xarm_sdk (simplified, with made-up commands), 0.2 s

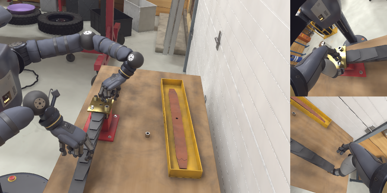R 492 -287 200, 0 0 -100, 100 0 0, 61, tips 15 9 125, 24 85 126, 6 85 126, -10 40 66, -22 39 60. L 518 149 145, 0 -1 -100, 91 42 -1, 33, tips 15 -23 124, 24 -71 125, 6 -70 125, -10 -40 66, -22 -39 59. Base. Camera 731 -982 892, -4 85 -53, 99 10 8
right.set_servo_cartesian([492.5, -287.5, 200.0, -180.0, 0.1, 89.9])
right.set_gripper_position(544)
right.move_thumb(15.1, 8.6, 124.5)
right.move_index(23.9, 85.0, 125.6)
right.move_middle(6.3, 84.9, 125.6)
right.move_ring(-10.1, 40.3, 65.7)
right.move_little(-21.7, 38.8, 59.7)
left.set_servo_cartesian([518.5, 148.7, 144.8, -179.7, 0.3, 114.9])
left.set_gripper_position(291)
left.move_thumb(15.4, -22.8, 124.4)
left.move_index(23.6, -70.9, 125.0)
left.move_middle(6.2, -70.5, 125.3)
left.move_ring(-9.8, -40.1, 66.1)
left.move_little(-21.6, -38.8, 59.3)
base.move(0.0, 0.0, 0.0)

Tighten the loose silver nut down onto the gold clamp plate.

right.set_servo_cartesian([492.3, -286.8, 200.2, -179.9, 0.1, 90.0])
right.move_thumb(15.2, 8.8, 124.5)
right.move_index(23.7, 84.5, 125.6)
right.move_middle(6.3, 84.7, 125.6)
right.move_little(-21.0, 38.9, 59.1)
left.set_servo_cartesian([519.1, 149.7, 144.7, -180.0, -0.1, 113.9])
left.set_gripper_position(295)
left.move_thumb(15.3, -23.0, 124.4)
left.move_index(23.6, -71.0, 125.0)
left.move_middle(6.7, -70.6, 124.9)
left.move_ring(-9.9, -40.0, 65.7)
left.move_little(-21.1, -39.0, 59.1)
